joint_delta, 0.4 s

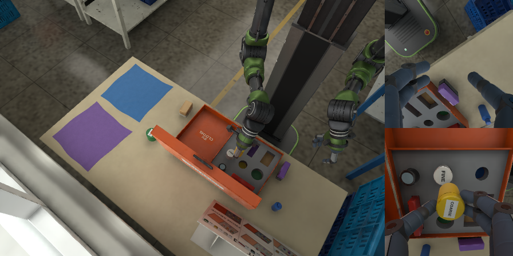R joints -33 3 104 -19 -73 -153, 474 -5 930, -3 -3 -100, -100 -9 4, 30, tips 0 -23 145, 12 24 146, -12 23 146. L joints -1 -34 137 -31 -77 -129, 291 272 951, 0 0 -100, 65 76 0, 55, tips 0 37 146, 12 -35 146, -12 -35 147. Torso joints 725. Base. Camera 949 88 1964, -37 -27 -89, -60 80 1

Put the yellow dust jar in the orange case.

R470535402517574489486t500511496i500489497m500489497 L500500500500500500501t500500500i500500500m500500500 B500500500
